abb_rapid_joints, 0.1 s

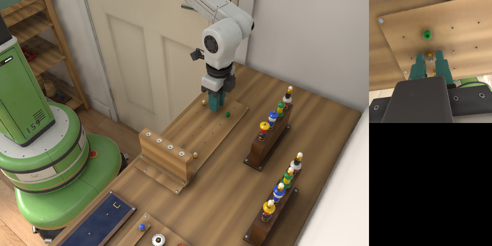R joints -80 65 105 88 -65 -75 -10, 718 215 27, 0 0 -100, -6 -100 0, 20. Torso joints 571. Base. Camera 1015 -381 688, -38 55 -75, 84 54 -3
MoveAbsJ [-80.4,65.0,105.3,87.7,-65.0,-75.1,-10.3], vmax, fine, tool0;
g_MoveTo 20.0;
Set_torso [571.4];
Set_base [0.0,0.0,0.0];

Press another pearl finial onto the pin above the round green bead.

MoveAbsJ [-80.4,64.6,105.5,87.2,-64.6,-74.8,-10.1], vmax, fine, tool0;
